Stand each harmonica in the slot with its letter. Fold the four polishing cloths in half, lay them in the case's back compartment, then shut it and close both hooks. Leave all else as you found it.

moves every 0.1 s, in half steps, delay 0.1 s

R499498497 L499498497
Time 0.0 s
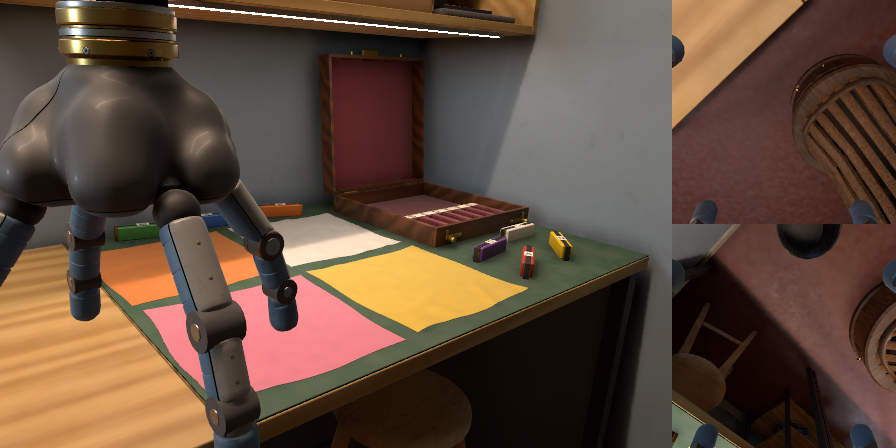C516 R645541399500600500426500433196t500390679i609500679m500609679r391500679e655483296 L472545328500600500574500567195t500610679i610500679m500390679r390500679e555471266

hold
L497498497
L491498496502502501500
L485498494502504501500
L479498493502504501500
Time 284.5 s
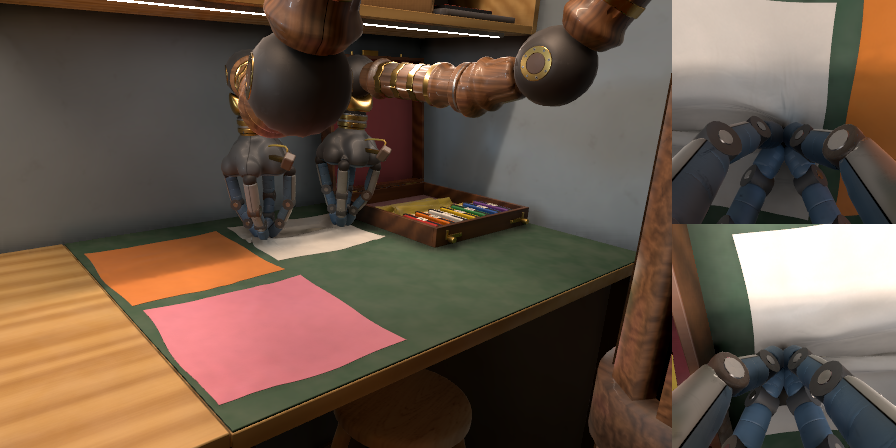C516 R506573524493600494402494517003t500488682i511499683m500511684r490500683e578496447 L469573497509600505485506401004t500512680i513500680m500488680r487500680e492503392

R500490498t500499497i502500496m500502496r498500496 Lt500506499i504500498m500495498r496500499
R498494500t500502498i498500498m500498497r502500497 L502496502t500502500i501500500m500498500r499500500
R496498499t500496499i503500499m500503498r496500498 L503496505t500507500i506500500m500493500r494500500
R496498499t500499500i501500499m500501499r499500499 L503496505t500502500i503500500m500497500r497500500
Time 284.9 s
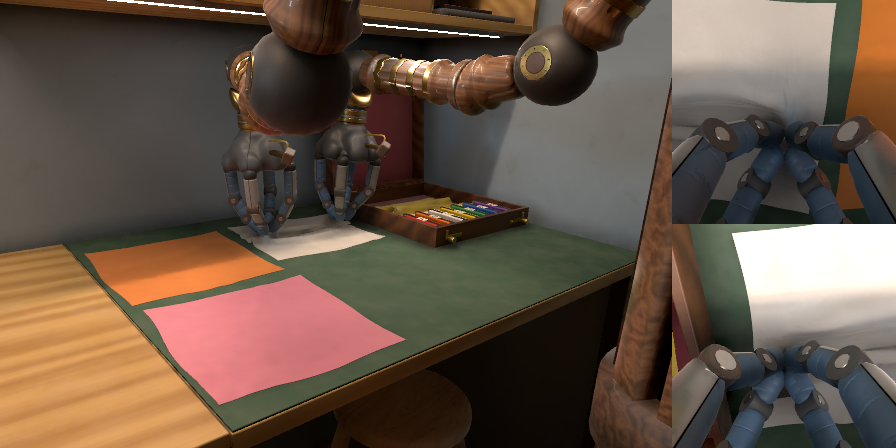C516 R506571524493600494402494517006t500488679i513500680m500513680r487500680e578496447 L470571497509600505485506401010t500515679i515500679m500485679r485500679e492503393

R496496499t500493499i506500499m500506499r494500499 L504498503t500507500i508500500m500493500r493500500
R496496499t500498500i502500500m500502500r498500500 L504498503t500502500i503500500m500498500r498500500
R496498497t500493500i507500500m500507500r493500500 L504498503t500506500i507500500m500493500r493500500
R496498497t500497500i503500500m500504500r497500500 L504498503502500500500t500502500i502500500m500497500r497500500
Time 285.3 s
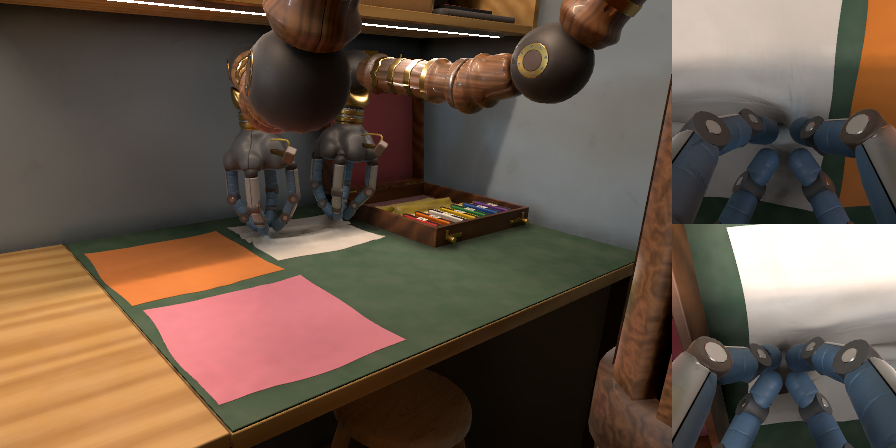C516 R505571524493600494402494517014t500483679i516500679m500516678r484500678e577495448 L470571498509600505485506401022t500521679i521500679m500480679r480500679e492502394

R496498499500500502500t500492500i508500500m500508500r492500500 L504498503t500507500i507500500m500492500r492500500
R496496499t500498500i503500500m500503500r497500500 L504498503t500502500i502500500m500497500r497500500
R498498500t500494500i507500500m500507500r493500500 L503496505t500507500i507500500m500493500r493500500
R498498500t500498500i504500500m500503500r496500500 Lt500502500i503500500m500498500r498500500
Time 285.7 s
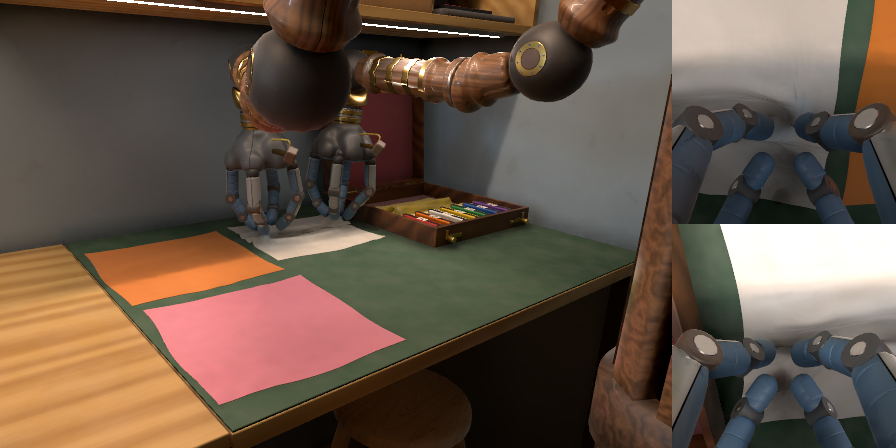C516 R503571524492599493402493517027t500476679i522500678m500523678r478500678e577495448 L470571499509599506485507401033t500526679i526500679m500474678r474500679e492502394

R496498497t500492500i508500500m500508500r492500500 L502498502t500507500i508500500m500493500r493500500
R496496497t500497500i503500501m500503501r497500501 L504498503t500502500i503500500m500497500r497500500
R496496499t500493500i507500501m500508501r493500501 L503498505t500507500i507500500m500493500r493500500
R496498499t500497500i503500500m500504500r497500500 L501498504502502500500t500502500i503500500m500497500r497500500
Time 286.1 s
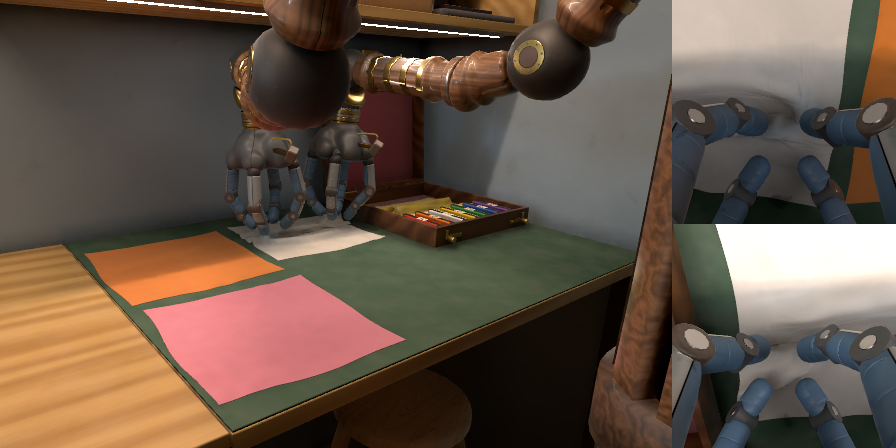C516 R502571524492599493402493517039t500470679i529500679m500529678r471500678e576494449 L471571500509599505485507401044t500532679i532500679m500468678r468500679e492501395

R496498499t500493500i508500500m500508500r492500500 L502496502t500507500i507500500m500493500r493500500
R496496499t500498500i503500500m500502500r497500500 L504496503t500502500i503500500m500497500r497500500
R496496499502498502500t500494500i507500500m500507500r493500500 L504496503t500507500i507500500m500493500r493500500
Rt500498500i503500500m500503500r497500500 L504498503t500502500i503500500m500497500r497500500
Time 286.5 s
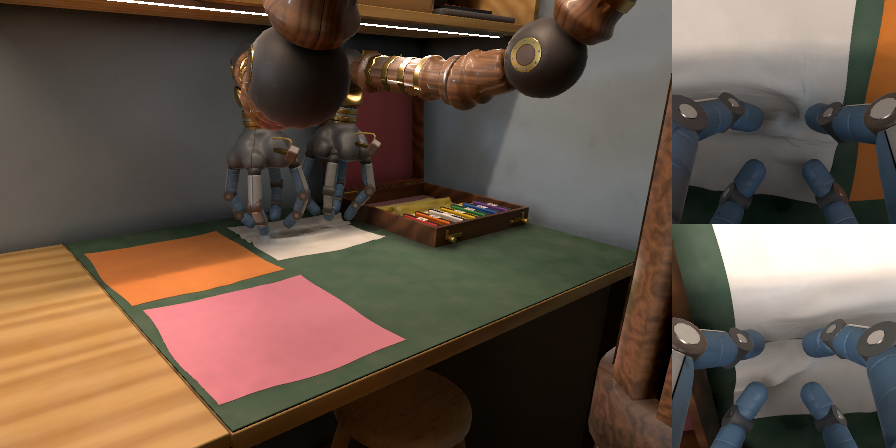C516 R501570524492599493402493517051t500465679i535500679m500535679r465500679e575493449 L471570501509599506484507402056t500538679i537500679m500463678r463500679e492501396

R500498498500500500500t500493500i508500500m500508500r492500500 L504498503t500505500i505500500m500495500r495500500
R498496500t500494500
hold
R502498498
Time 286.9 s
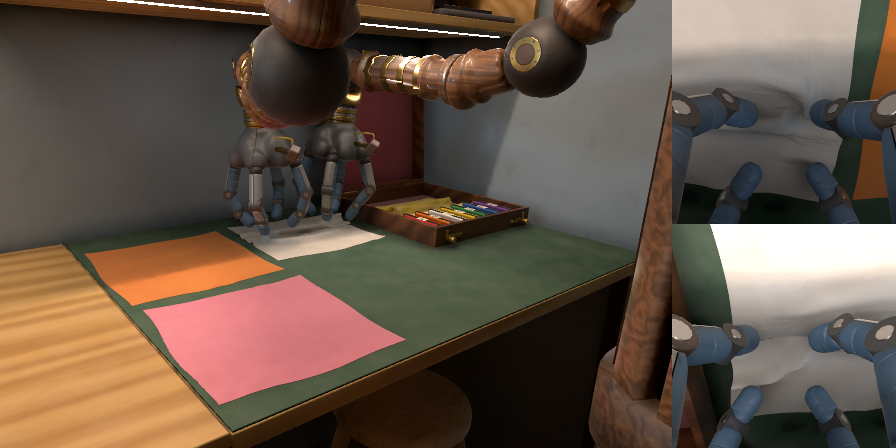C516 R500570524492599494402493516064t500458679i542500679m500542679r458500679e575493449 L471570502509599506484507402066t500543679i542500679m500458678r458500679e492501396

hold
hold
hold
R502500498502500502500t500499500i501500500m500501500r499500500 L502498498502500502500t500501500i501500500m500499500r499500500
R503500496504500503500 L503500496504500503500
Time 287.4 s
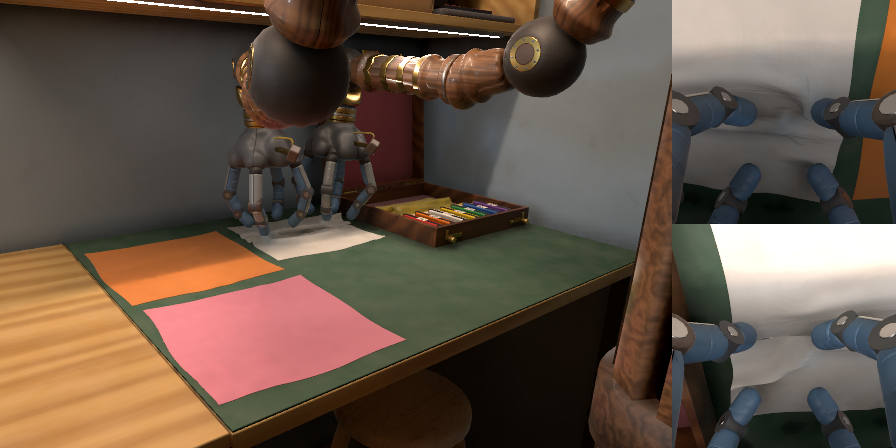C516 R500570524492599494402493516068t500456679i544500679m500544679r456500679e575493449 L471570502509599506484507402067t500544679i543500679m500457678r457500679e492501396

R505500495506500503500t500498500i502500500m500502500r498500500 L503500494506500503500t500502500i502500500m500498500r498500500
R507500493507500505500t500499500 L505500493507500505500
R509502491507500507500t500498500i502500500m500502500r498500500 L505502491507500507500t500502500i502500500m500498500r498500500
R507502493509500507500 L505504491507500507500r498500500
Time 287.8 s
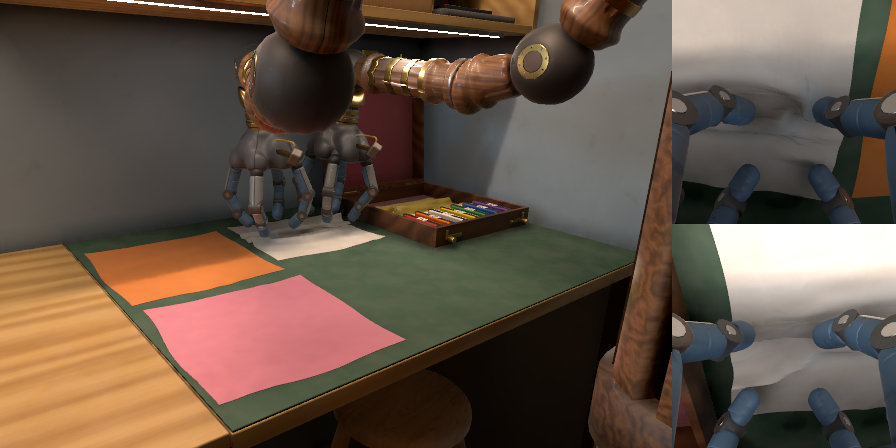C516 R501571524489599498402490516071t500455679i545500679m500545679r455500679e578496446 L472571502506599510484511402071t500545679i545500679m500455679r455500679e493503393

R507504495509500505500 L505504495509500505500
R505506495506500503500 L505506495507500505500i501500500
R503506496504500503500 L503506496
R502506498504500503500 L503506496504500503500
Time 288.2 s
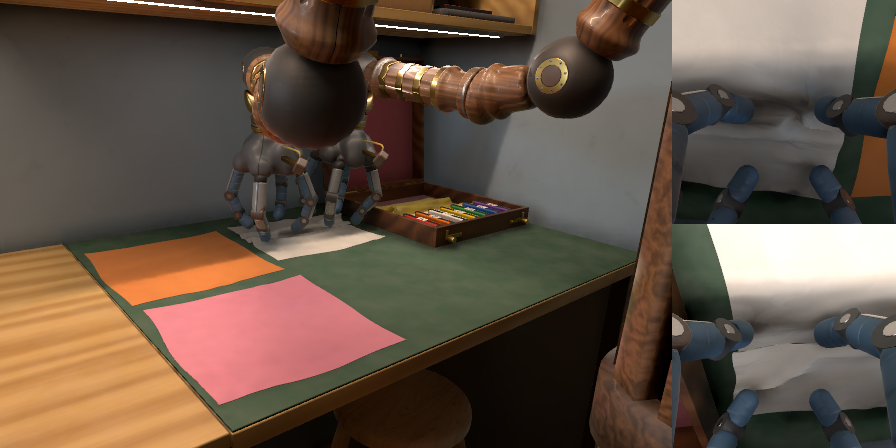C516 R502572523485599503402485515074t500453679i546500679m500546679r454500679e582500442 L472572501501599516483516403073t500547679i546500679m500454679r453500679e496506388

R502506498 L502504498
hold
hold
L500500498
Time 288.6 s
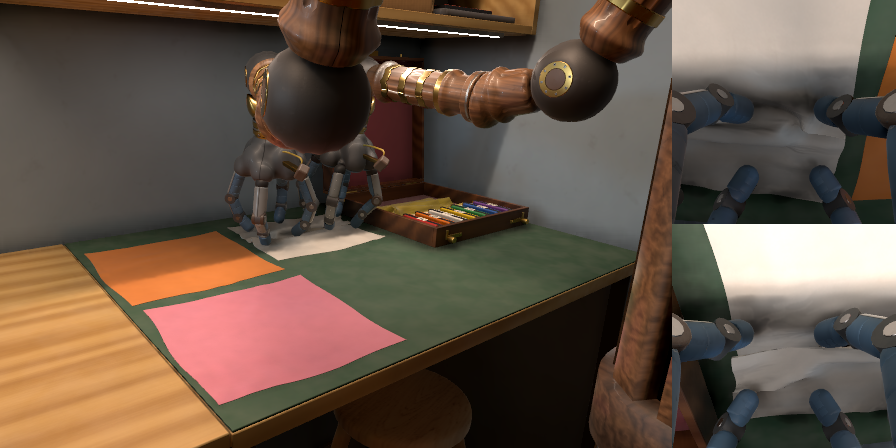C516 R502573523484599505402483515074t500453679i546500679m500546679r454500679e583501441 L473573500500598517483517403073t500547679i547500679m500454679r453500679e497506386

hold
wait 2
R500500498
R500502498 L502500500
R500502498 L502502500
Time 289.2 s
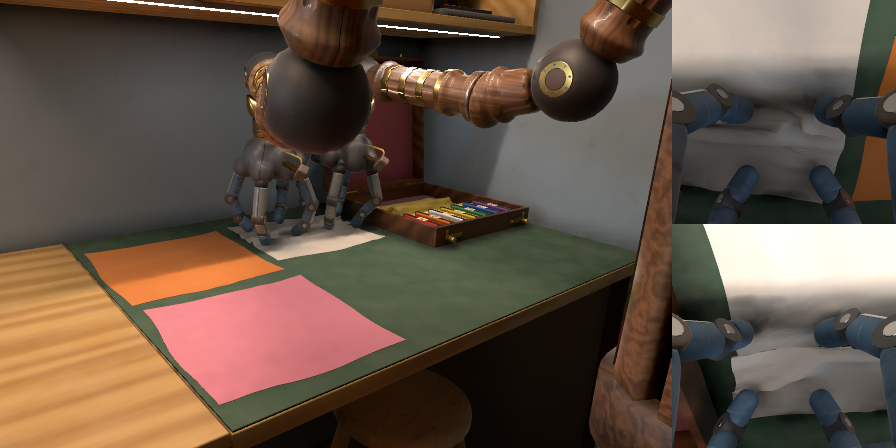C516 R502573523484599505402483515074t500453679i546500679m500546679r454500679e583501441 L473573500500599517483517403073t500546679i547500679m500454679r453500679e497506386

R502502498 L502504500
R500504498
R500506500
hold
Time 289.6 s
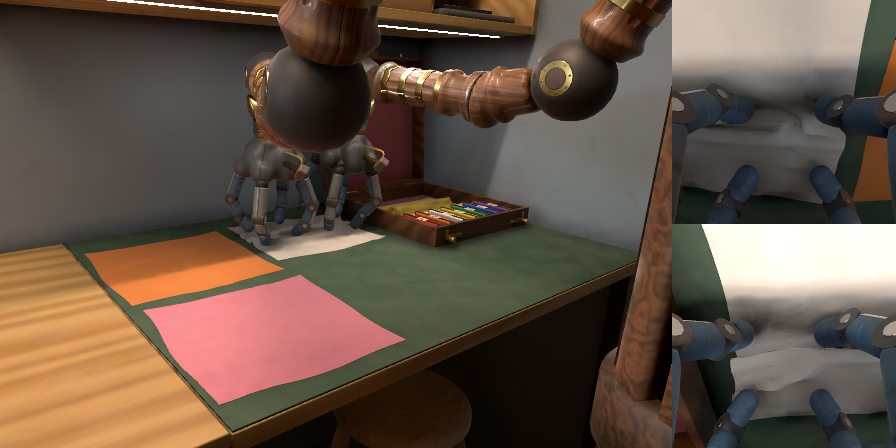C516 R502574523484599505402484515074t500453678i546500679m500546679r453500679e582501441 L473573500500599517483517403073t500547679i547500679m500454679r453500679e497506387

R500504500
R500502502t500500501 L500504502
R500502502 L497504504
R497502504 L497504506
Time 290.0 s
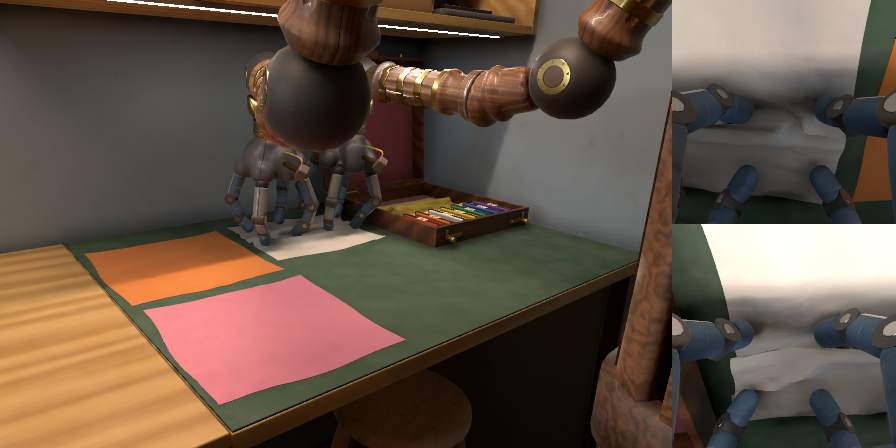C516 R502574523485599505402484515074t500453679i546500679m500546679r454500679e582500442 L473574501500599516483516403073t500547679i547500679m500454679r453500679e496506387

R495504507 L495502505
R495502509500500502500 L493502507500500498500
R495502509498500502500 L493504507498500498500
R495502509496500499500 L495504509498500498500
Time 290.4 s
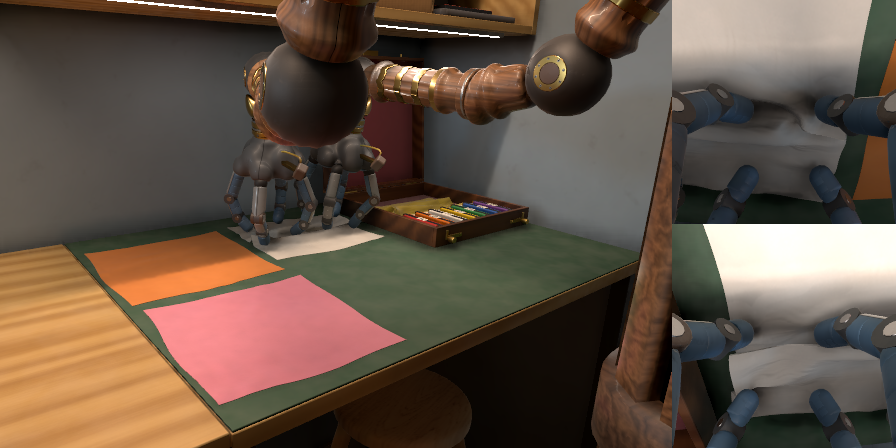C516 R501574524485599504402485515074t500453679i546500679m500546679r454500679e581499443 L472573502501599516484516403074t500547679i547500679m500454679r453500679e495505389

R497502508496500497500 L493502509498500498500
R495502509496498497500 L493502509497502495500
R495502507496498499500 L495502507497502495500
R495500507496500499500 L495502507499500496500t500499500
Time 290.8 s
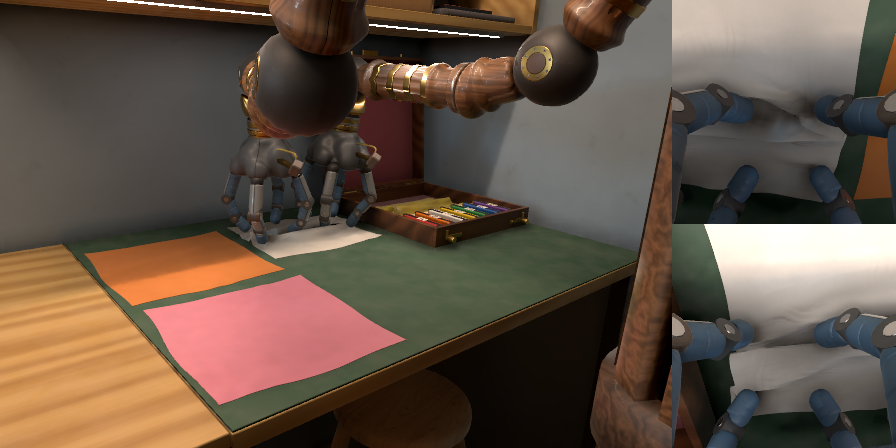C516 R500574526488599501402488515074t500453679i546500679m500547679r454500679e577496447 L470574504503599512484512402074t500547679i547500679m500454679r453500679e493502394

R497502506496500497500 L497502506498500498500
R499502504496500499500 L497502504498502498500
R500500502498500500500 L500502502498502498500
R500500500t500501499 L500502502
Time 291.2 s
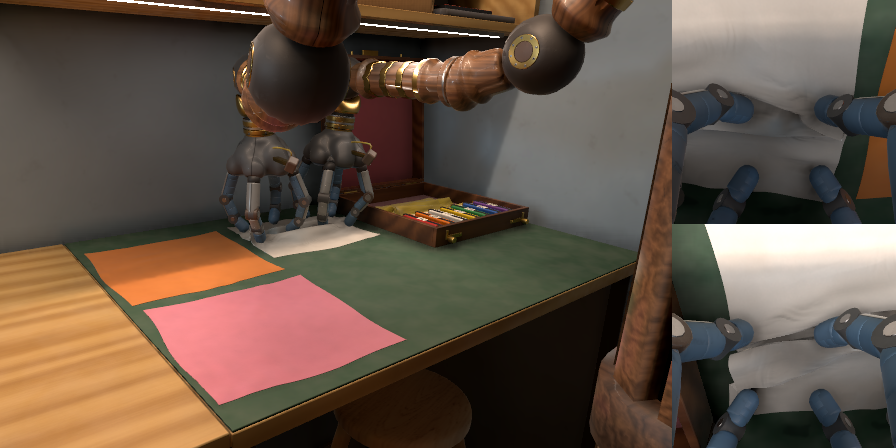C516 R499574527489599497402490516074t500453679i546500679m500547679r454500679e574492451 L469574505506599509484510402074t500547679i547500679m500454679r453500679e491500397

hold
hold
hold
Rt500502500i498500500m500498500r502500500 L500502498t500497500i498500500m500501500r502500500
R504500499498500502500i495500499m500495499r504500499 L501504496504500501500t500496499i495500499m500504499r504500499
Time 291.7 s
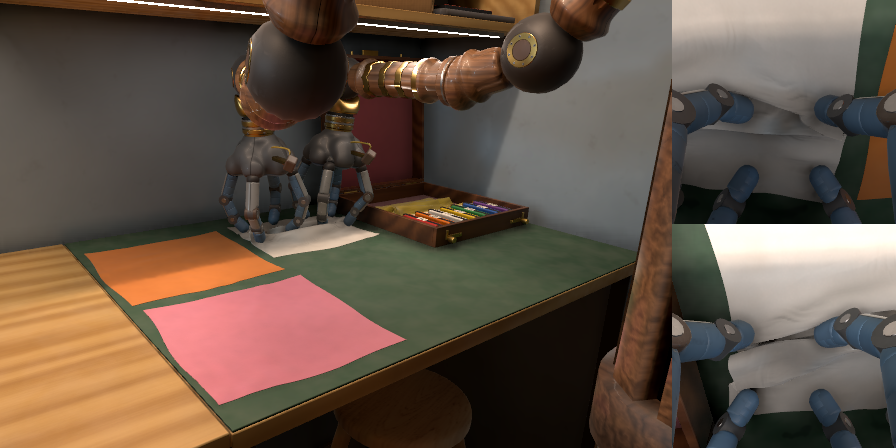C516 R498574527490599497402490516073t500454678i546500679m500547679r454500679e574492451 L469574505507599508484509402074t500547679i547500679m500454679r453500679e491499398

Rt500505499i491500497m500491497r509500498 L501504496t500493498i491500497m500509497r509500497
R504500499t500507498i487500496m500487496r512500496 L501504496i492500498m500508498r508500498
R504500499t500507498i489500497r510500497 L501504496t500492498i491500497m500509497r510500497
R506500499t500506498m500493498r507500498 L501502496i493500498m500507498
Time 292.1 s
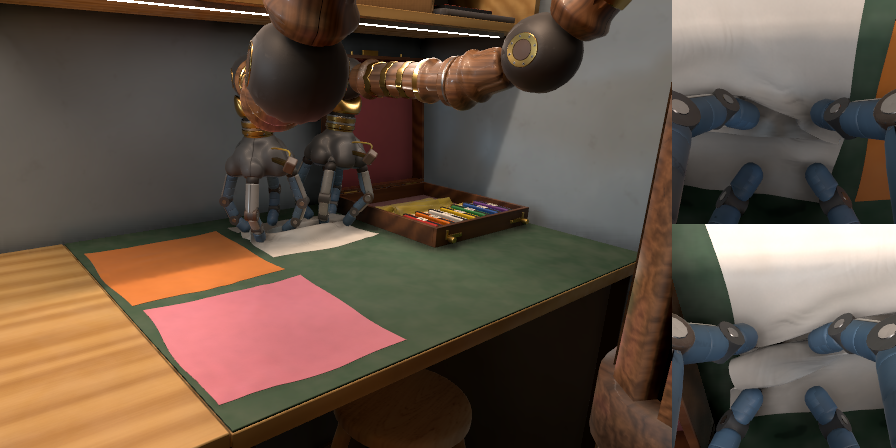C516 R499575527489599496402490516060t500459677i538500677m500538676r462500677e574492451 L469575504506599509484510402062t500542677i539500677m500461676r460500677e491500397

R506498499t500504499i495500499m500495499r505500499 L501502494t500494499i494500499m500506499r506500499
R506498499t500503500 L501500494500500498500t500496499i496500499
R507498497t500503500i497500500m500497500r503500500 L501500494t500496500i497500500m500503500r504500500
R507500497i497500500m500497500r503500500 L499500494t500497500i497500500m500503500
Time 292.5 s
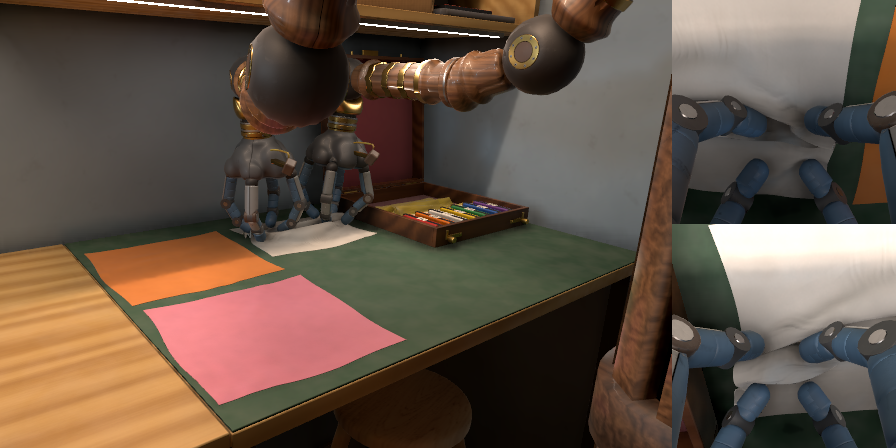C516 R500575528489599496402490516046t500465676i530500675m500530675r469500675e575493451 L469575504507599509484510402048t500535676i532500675m500468675r468500675e491501396

R506500499t500503500i497500500m500497500r503500500 Lt500497500i497500500m500503500r503500500
R506498499i497500500m500497500r503500500 L499500494t500497499i496500499m500504499r503500499
R504498499498500498500t500503500i497500500m500497500r503500500 Lt500497500r504500499
R504498499t500503500i497500500m500497500r503500500 L501498496i497500499m500503499
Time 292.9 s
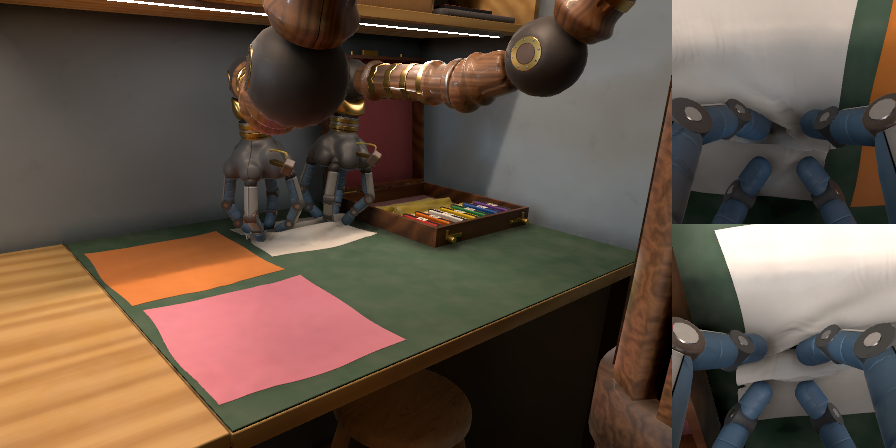C516 R501575527489599496402490516039t500468676i527500675m500527675r473500675e576493450 L469575503507599509484510402040t500531676i528500675m500472675r471500675e492501395

R506498499i497500499m500497499r503500499 L501498496t500498500
Rt500503499i497500499m500497499r503500499 L499498494t500498500i497500500m500503500r502500500
R507498497i497500499m500497499r503500499 L499498494r502500500
R507498497t500502500m500498500r502500500 L501500494t500499500i498500500m500502500r502500500
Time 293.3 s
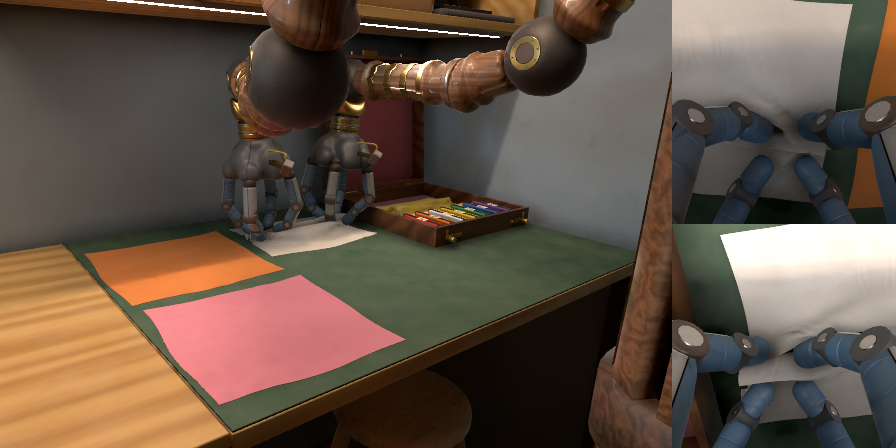C516 R502575527490599495402491516032t500472676i523500674m500524674r476500674e576493451 L468575502507599509484510402034t500528676i525500674m500474674r474500674e492501395

Lt500498500i498500500m500502500r502500500
Rt500502500i499500500m500499500r501500500 Li498500500m500502500r502500500
Ri498500500m500498500r502500500 Lt500498500i498500500m500502500r502500500
Rt500502500 Lt500498500i498500500m500502500r502500500
Ri498500500m500498500r502500500 Lt500498500i498500500m500502500r502500500
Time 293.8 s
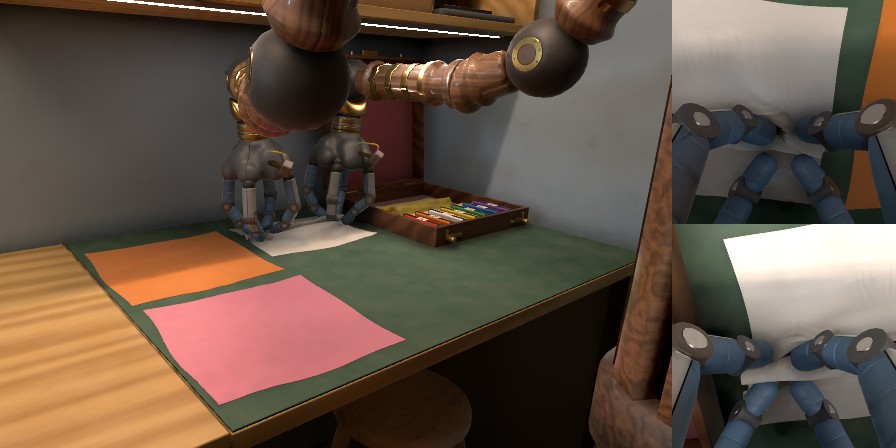C516 R502575527490599495402491516026t500475675i520500674m500521674r479500674e576493450 L468576501507599509484510402028t500525676i522500674m500478674r478500674e492502394

Rt500502500i498500500m500498500r502500500 Lt500498500i498500500m500502500r502500500
Ri498500500m500498500r502500500 Lt500498500i497500500m500502500r502500500
Rt500502500i498500500m500498500r502500500 Lt500498500m500502500r502500500
Ri498500500 Lt500498499i497500499m500502499r503500499
Rt500500501i500500501m500500501r500500501 Lt500498500i499500500m500502500r502500500
Rt500499501i502500502m500502502r498500502 Lt500500501i501500501m500499501r499500501
Rt500498501i504500502m500503502r496500502 Lt500502502i504500502m500496502r496500502
Rt500498501i504500502m500503502r497500502 Li504500503m500496503r496500503
Rm500503502r497500502 Lt500503501i504500502m500496502r496500502
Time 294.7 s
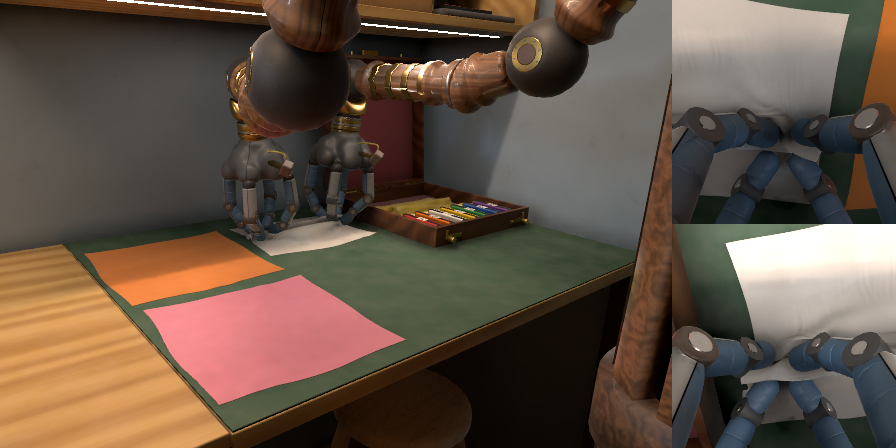C516 R502575527490599495402491516024t500477676i520500676m500520676r480500676e576493450 L468576501507599509484510402022t500522676i520500675m500480675r480500675e492502394

Rt500499501m500503501 Lt500503502m500497502
Rt500499501i502500501r498500501 Li502500501r498500501
Li502500501r498500501
Rt500498501i502500501m500502501r498500501 L500500498498500500500t500503502m500499501
R500500498498500500500 L500502498496500497500
R500504500494500497500t500499500m500500501 L500506500496500497500
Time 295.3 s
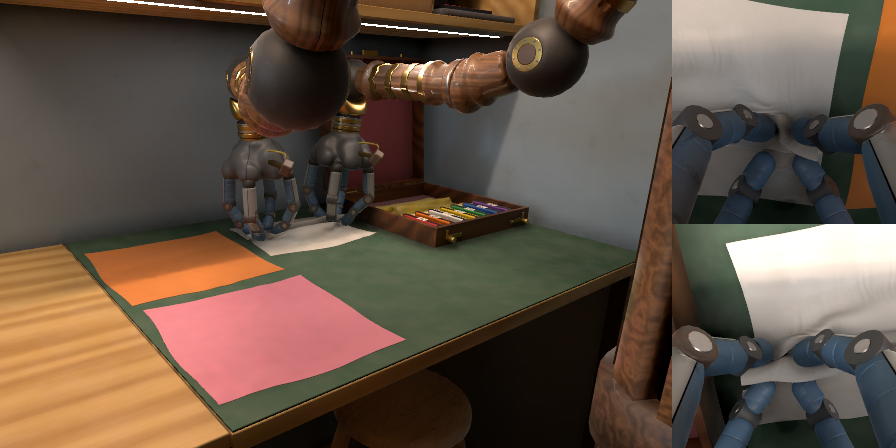C516 R502575527490599495402491516029t500475678i523500677m500524677r476500678e576493450 L468575501507599508484509402027t500522677i524500678m500476678r476500677e492501395

R502506500495500495500t500503499i496500498m500495498r505500498 L498508500494500497500t500500501i496500499m500505498r503500499
R502508500495500495500t500505498i492500496m500492496r508500496 L498510498493500495500t500499500i495500498r504500498
R502508500494500497500t500507497i489500495m500490495r510500495 L496510497t500496499i491500496m500509496r508500497
Rm500492496r508499496 Lt500496498i491500495m500509495r509501496
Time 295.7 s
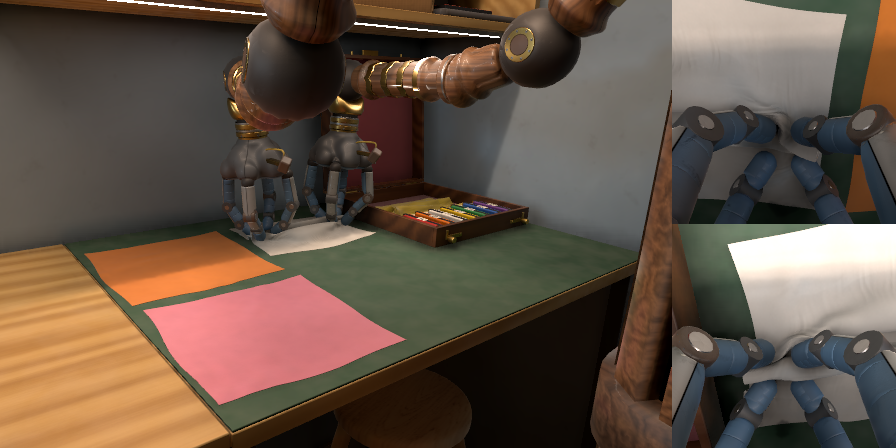C516 R502576528493599492401495516024t500477677i520500676m500520676r479501677e573490454 L468576501510599504485505401023t500521676i522500677m500478677r478499676e490499398

R502504500 L496508497
Lt500497499i496500498m500504498
R502502500
R504502501t500502500r502500500 L496504499
